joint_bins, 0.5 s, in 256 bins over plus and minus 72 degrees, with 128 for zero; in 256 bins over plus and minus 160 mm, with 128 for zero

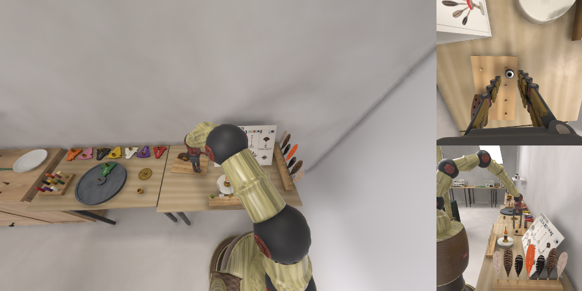R joints -42 32 30 77 0 40 -56, 511 428 75, 0 0 -100, -99 -13 0, 42. Torso joints 254. Base. Camera 52 211 938, 61 10 -79, 17 -98 0

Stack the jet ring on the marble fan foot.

128 133 130 126 128 124 128 81 128 128 128 128
